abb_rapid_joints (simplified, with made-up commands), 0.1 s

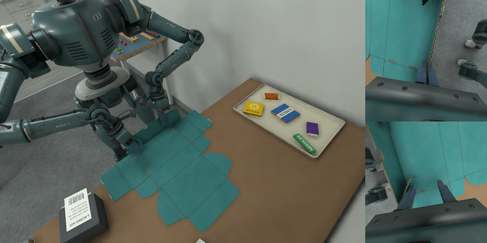R joints 72 39 -99 114 52 -62 -8, 429 -82 850, 30 22 -93, 95 -1 30, 56. L joints 51 43 -87 123 37 -70 -8, 369 87 820, 31 -22 -92, -95 0 -32, 3. Torso joints 420. Base. Camera 914 -161 1459, -56 37 -74, 64 76 -11
T_ROB_R: MoveAbsJ [71.7,39.4,-98.6,113.9,52.5,-62.0,-7.7], v10, fine, tool0;
T_ROB_R: g_MoveTo 55.9;
T_ROB_L: MoveAbsJ [51.3,42.7,-86.6,122.7,37.1,-70.3,-8.1], v10, fine, tool0;
T_ROB_L: g_MoveTo 2.6;
Set_torso [420.4];
Set_base [0.0,0.0,0.0];

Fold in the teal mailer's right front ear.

T_ROB_R: MoveAbsJ [70.3,37.9,-98.8,116.3,49.4,-63.8,-3.7], v200, fine, tool0;
T_ROB_L: MoveAbsJ [51.3,42.7,-86.6,122.5,37.4,-70.0,-8.4], v10, fine, tool0;
T_ROB_L: g_MoveTo 0.0;
Set_base [0.1,0.0,0.0];
